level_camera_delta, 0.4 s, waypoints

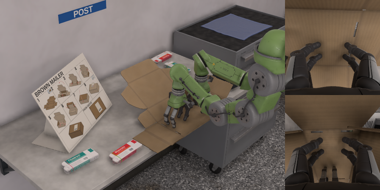R 276 1132 1787, 1 100 0, 72 -1 -69, 49, tips 18 -32 147, 18 33 147, -18 33 147, -18 -33 147. L 160 1144 1687, -1 100 1, -70 0 -72, 61, tips 19 38 147, 18 -38 146, -18 -38 147, -18 38 147. Base. Camera 1161, 0 51 86, 100 0 0

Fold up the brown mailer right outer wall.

R500521501500500501501t500500500i500500500m500500500r500500500 L501507498499500499501t500500500i500499500m500499501r500502501
